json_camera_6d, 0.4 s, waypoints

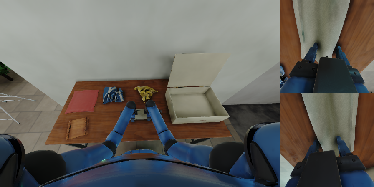R 79 219 905, 0 59 80, -5 -80 59, 62. L -70 228 899, 0 60 80, 4 80 -60, 62. Base. Camera 874, 0 -60 -80
{"right": {"position": [0.079, 0.219, 0.905], "rotation": [-0.999, 0.035, -0.028, -0.045, -0.803, 0.594], "gripper": 0.062}, "left": {"position": [-0.070, 0.228, 0.899], "rotation": [0.999, -0.033, 0.023, 0.040, 0.800, -0.598], "gripper": 0.062}, "base": [0.000, 0.000, 0.000]}

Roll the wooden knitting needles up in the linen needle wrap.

{"right": {"position": [0.079, 0.220, 0.905], "rotation": [-0.999, 0.035, -0.028, -0.045, -0.803, 0.595], "gripper": 0.059}, "left": {"position": [-0.070, 0.229, 0.899], "rotation": [0.999, -0.033, 0.022, 0.040, 0.800, -0.598], "gripper": 0.059}, "base": [0.000, 0.000, 0.000]}
